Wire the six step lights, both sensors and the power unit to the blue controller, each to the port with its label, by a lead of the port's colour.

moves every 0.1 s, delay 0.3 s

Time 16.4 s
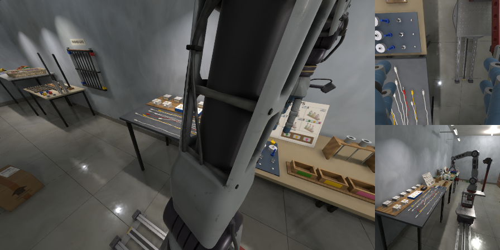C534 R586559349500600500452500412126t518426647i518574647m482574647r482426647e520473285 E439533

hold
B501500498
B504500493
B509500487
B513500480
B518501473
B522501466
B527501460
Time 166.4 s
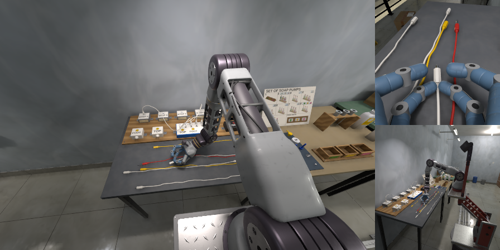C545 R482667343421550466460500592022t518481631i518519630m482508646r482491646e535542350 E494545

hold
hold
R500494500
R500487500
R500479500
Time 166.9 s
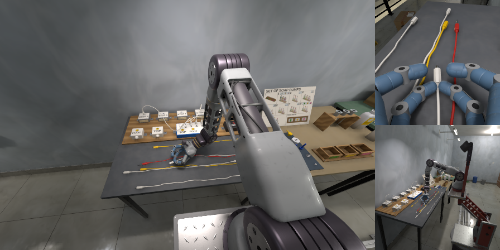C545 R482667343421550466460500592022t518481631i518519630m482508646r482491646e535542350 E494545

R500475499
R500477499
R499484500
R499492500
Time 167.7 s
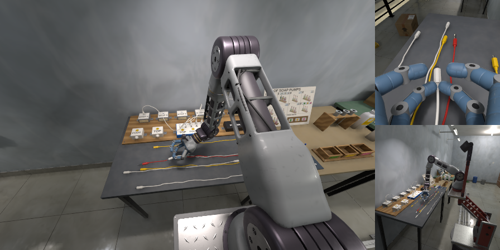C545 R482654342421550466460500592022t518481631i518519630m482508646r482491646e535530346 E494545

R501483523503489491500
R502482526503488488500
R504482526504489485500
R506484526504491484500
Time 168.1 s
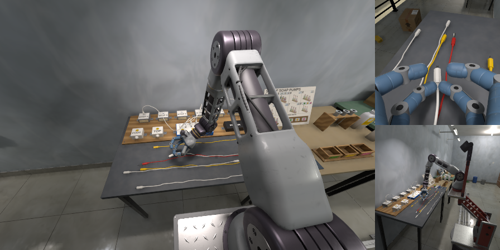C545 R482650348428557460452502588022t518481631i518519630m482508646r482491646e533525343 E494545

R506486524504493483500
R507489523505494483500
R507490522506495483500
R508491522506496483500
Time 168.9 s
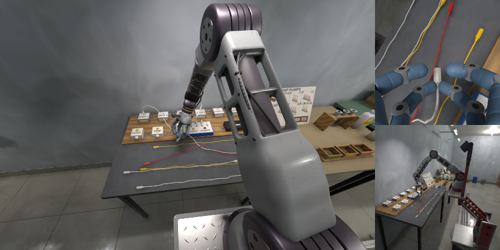C545 R489640369474588460440518578022t518481631i518519630m482508646r482491646e524514334 E494545

R507498520509499483500
R505499520510500484500
R504499521511500484500
R503499521511500484500
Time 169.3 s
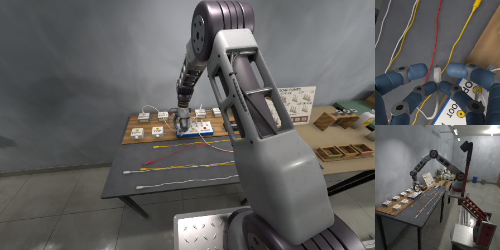C545 R493638378498596471444523580022t518481631i518519630m482508646r482491646e519514332 E494545

R502498522512500486500
R500497523513500487500
R497495525515501488500
R494495526516501489500
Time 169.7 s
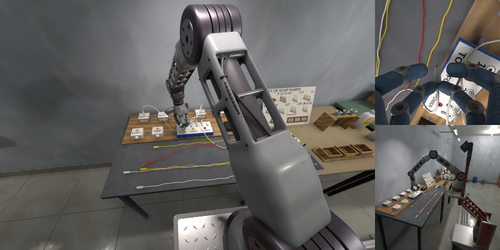C545 R495638388519597487450521584022t518481631i518519630m482508646r482491646e513515331 E494545

R493496527516500490500
R493501527516499491500
R495513524514499493500
R499525520510499496500
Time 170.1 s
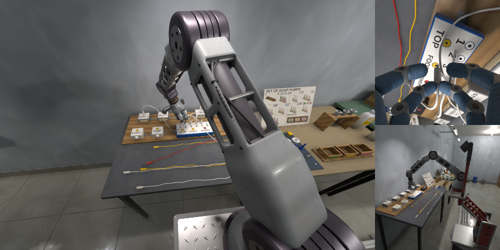C545 R493636400535593509453510588022t518481631i518519630m482508646r482491646e507518330 E494545

R502528512506500498500
R504524505
R503514501
hold
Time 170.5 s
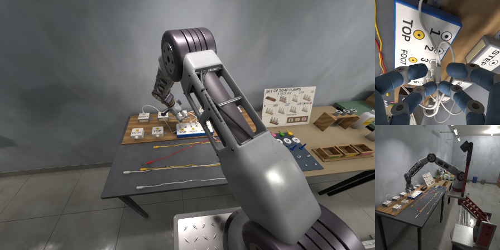C545 R493644409541588523453499588022t518481631i518519630m482508646r482491646e502527333 E494545

hold
hold
hold
hold
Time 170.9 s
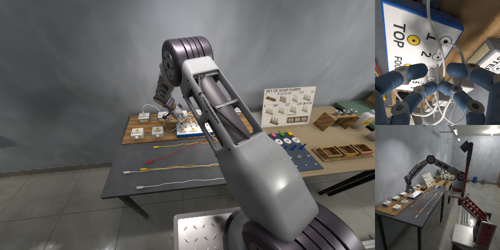C545 R493648410541588523453499588022t518481631i518519630m482508646r482491646e502529334 E494545

hold
hold
hold
hold
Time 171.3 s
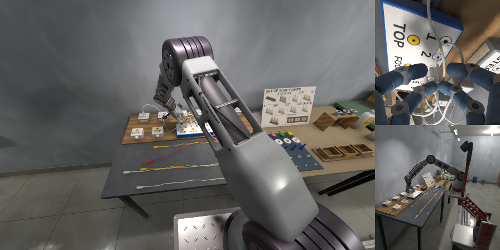C545 R493648410541588523453499588022t518481631i518519630m482508646r482491646e502529334 E494545

hold
hold
R500501501
R499503502501499497500
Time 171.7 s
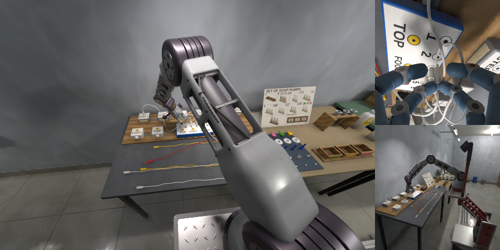C545 R493648410541588523453499588022t518481631i518519630m482508646r482491646e502529334 E494545

R497506503503499493500
R496508503504500492500
R497509502503500493500
R499508500502500495500
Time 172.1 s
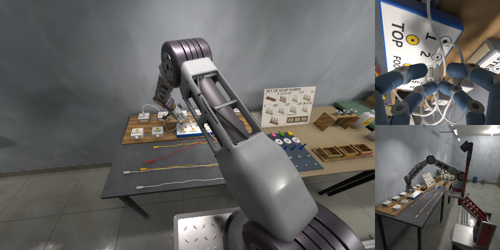C545 R493649410545585525452499588022t518481631i518519630m482508646r482491646e500531335 E494545

R500508496
R502504491
R502502487
R502500486
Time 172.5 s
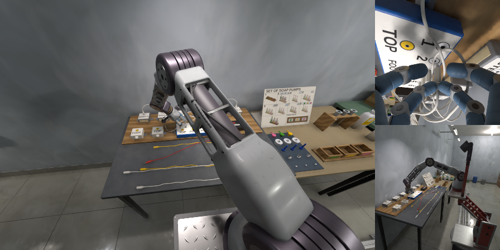C545 R492652410552581528452500588022t518481631i518519630m482508646r482491646e497536335 E494545

R502499488
R501496497
R499494507
R498492512
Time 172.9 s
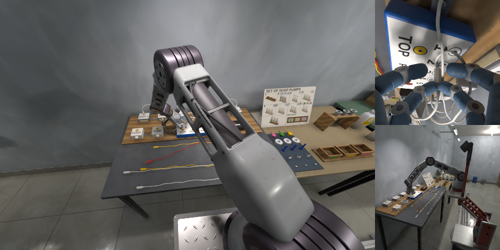C545 R493652405551581528452500588022t518481631i518519630m482508646r482492646e496533333 E494545

R498492512
R499495508
hold
hold
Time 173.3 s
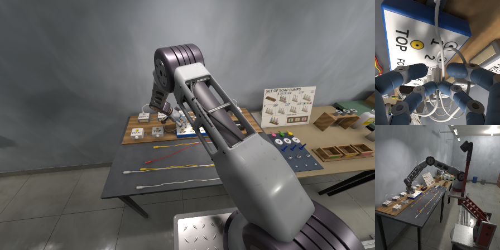C545 R493649409551581528452500588022t518481631i518519630m482508646r482492646e497533334 E494545

hold
hold
hold
hold
